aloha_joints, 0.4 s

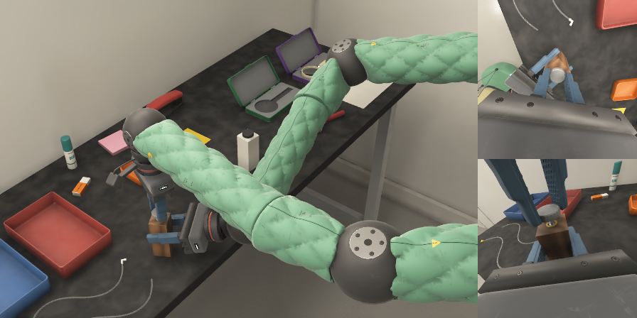R joints 64 46 -90 98 -15 -67 -78, 940 -282 62, 95 -24 -22, -24 -97 0, 40. L joints 79 -11 -80 43 73 -90 -104, 929 -280 125, 0 0 -100, 39 -92 0, 29. Torso joints 743. Camera 823 632 986, -6 -77 -63, -99 10 -3
[1.381, -0.194, -1.389, 0.749, 1.276, -1.569, -1.814, 0.26, 1.116, 0.796, -1.575, 1.712, -0.258, -1.175, -1.355, 0.36, 0.743]

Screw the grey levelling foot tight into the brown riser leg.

[1.400, -0.191, -1.440, 0.747, 1.331, -1.546, -2.726, 0.00, 1.114, 0.795, -1.576, 1.710, -0.265, -1.175, -1.353, 0.27, 0.744]
